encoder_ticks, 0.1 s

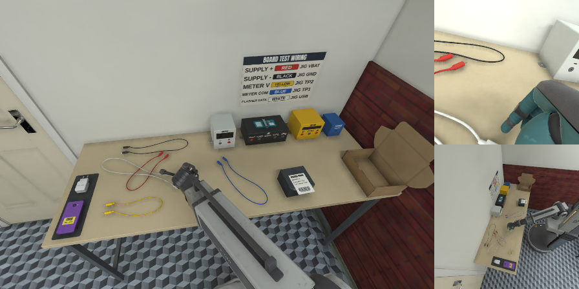R joints -35 74 56 -29 -40 76, 600 340 34, 10 32 -94, 95 -30 0, 6, tips 15 30 122, 16 65 123, 6 36 87, -9 31 78, -19 32 71. Torso joints 688. Base. Head 0 46. Camera 34 172 849, 69 0 -72, 0 -100 0
1649,2886,56,1715,1594,2912,6,15,30,122,16,65,123,6,36,87,-9,31,78,-19,32,71,688,0,0,2048,2048,2572

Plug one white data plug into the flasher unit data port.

1648,2869,62,1709,1613,2917,6,15,30,122,15,66,123,6,36,87,-9,31,78,-18,32,71,688,0,0,2048,2047,2572
